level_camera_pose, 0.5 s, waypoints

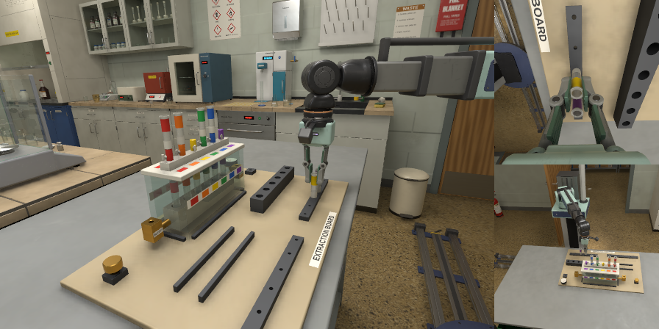R 155 241 601, 0 100 -1, -90 0 44, 14. Base. Camera 1193, -1 32 95, 100 3 0
R539560400500600499410500544014 B500500500

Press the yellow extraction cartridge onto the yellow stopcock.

R529534399500600499410500544000
